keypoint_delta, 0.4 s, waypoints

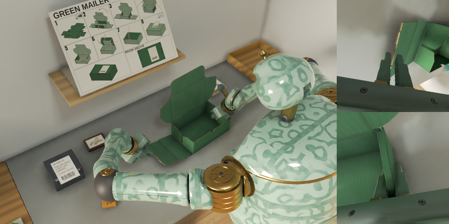R 190 1193 1187, -33 85 41, 77 -1 64, 9. L -98 1156 938, 48 80 37, 63 -61 49, 9. Base. Camera 1982, -1 70 71, 100 2 0

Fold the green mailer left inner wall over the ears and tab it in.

R501500500503501504496501498 L499555497514479512523478519 B500500500
